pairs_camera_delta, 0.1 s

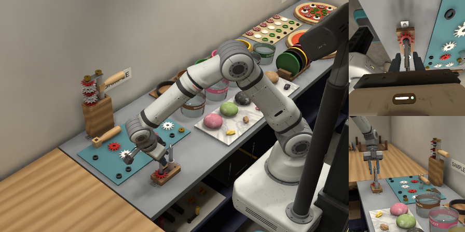R -52 158 1540, 28 52 81, -74 -42 53, 31. Base. Camera 1190, 0 -78 -63

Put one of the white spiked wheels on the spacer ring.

position x=-1 y=-42 z=-30 rotation rx=-0.1 ry=+0.0 rz=-0.1 grip=+33 | base forward=+0 left=+0 turn_left=+0.0
